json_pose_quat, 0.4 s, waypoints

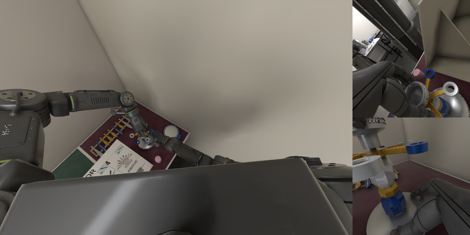R 389 148 26, -5 77 -64, 100 7 0, 49, tips 18 -2 105, 16 81 106, 6 38 53, -8 36 47, -18 35 43. L 383 172 171, 1 0 -100, 90 44 1, 42, tips 13 -9 104, 20 -63 106, 6 -63 105, -8 -33 56, -18 -32 50. Base. Head -5 61. Camera 117 -6 781, 48 -4 -87, -9 -100 0
{"right": {"position": [0.389, 0.148, 0.026], "rotation": [0.310, -0.616, -0.664, -0.290], "gripper": 0.049, "thumb": [0.018, -0.002, 0.105], "index": [0.016, 0.081, 0.106], "middle": [0.006, 0.038, 0.053], "ring": [-0.008, 0.036, 0.047], "little": [-0.018, 0.035, 0.043]}, "left": {"position": [0.383, 0.172, 0.171], "rotation": [0.005, 0.529, 0.849, 0.001], "gripper": 0.042, "thumb": [0.013, -0.009, 0.104], "index": [0.020, -0.063, 0.106], "middle": [0.006, -0.063, 0.105], "ring": [-0.008, -0.033, 0.056], "little": [-0.018, -0.032, 0.050]}, "base": [0.000, 0.000, 0.000], "head": [-0.086, 1.064]}

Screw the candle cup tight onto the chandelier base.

{"right": {"position": [0.388, 0.149, 0.021], "rotation": [0.310, -0.618, -0.664, -0.285], "gripper": 0.034, "thumb": [0.013, 0.014, 0.106], "index": [0.014, 0.066, 0.107], "ring": [-0.008, 0.035, 0.047]}, "left": {"position": [0.384, 0.175, 0.172], "rotation": [0.001, 0.890, 0.455, 0.000], "gripper": 0.024, "thumb": [0.014, -0.028, 0.102], "index": [0.019, -0.052, 0.103], "middle": [0.005, -0.052, 0.102], "ring": [-0.008, -0.033, 0.052], "little": [-0.017, -0.033, 0.047]}}
